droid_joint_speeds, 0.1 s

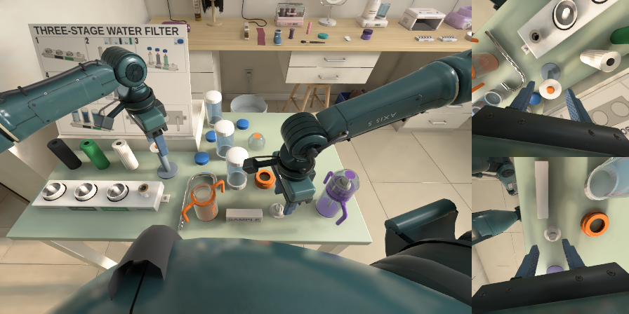R joints 102 56 -125 136 -103 69 -4, 298 -211 70, -2 -1 -100, 99 -10 -2, 46. L joints 82 15 -85 72 81 -90 -10, 532 50 119, 0 0 -100, 92 39 0, 60. Torso joints 414. Base. Head -19 50. Camera 103 -25 518, 61 -21 -76, -32 -95 0

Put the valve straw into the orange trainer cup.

[0.00, 0.00, 0.00, 0.00, 0.00, 0.00, 0.00, 0.58, 0.00, 0.00, 0.00, 0.00, 0.00, 0.00, 0.00, 0.45, 0.000, 0.000, 0.000, 0.00, 0.00, 0.00]
